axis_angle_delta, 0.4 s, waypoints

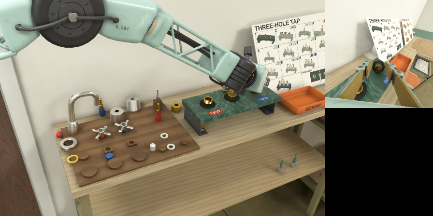R 1322 206 134, 70 50 -51, 58 -82 -1, 49. Camera 588 -576 720, 35 74 -57, 91 -42 1

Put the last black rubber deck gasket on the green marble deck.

position: 0.4 0.1 -0.5; rotation: 0.17 -0.87 -0.46 2.0; gripper: 4.6
